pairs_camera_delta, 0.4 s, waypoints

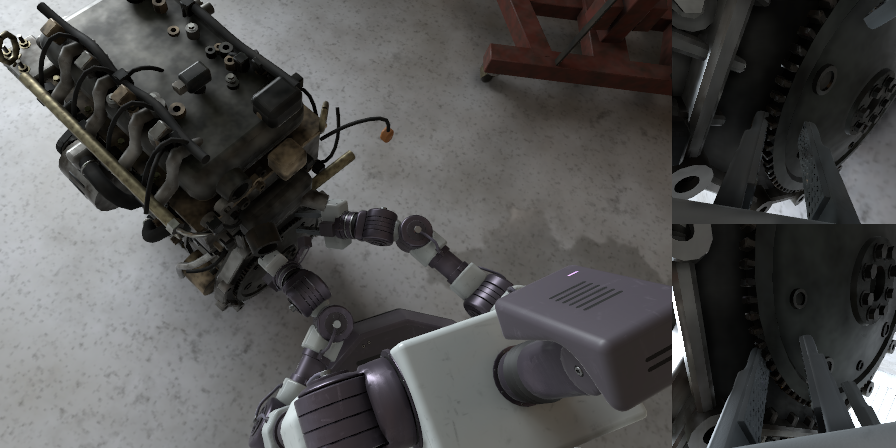R -97 -7 1222, -87 -6 50, 11 94 31, 29. L -174 65 1177, -52 -34 78, 53 59 61, 29. Camera 1416, 8 -39 -92

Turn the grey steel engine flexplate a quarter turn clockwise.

R: position x=-2 y=+2 z=+3 rotation rx=+0.6 ry=+0.2 rz=+0.9 grip=-29 | L: position x=-2 y=+1 z=+3 rotation rx=+0.6 ry=-0.2 rz=-0.6 grip=-29
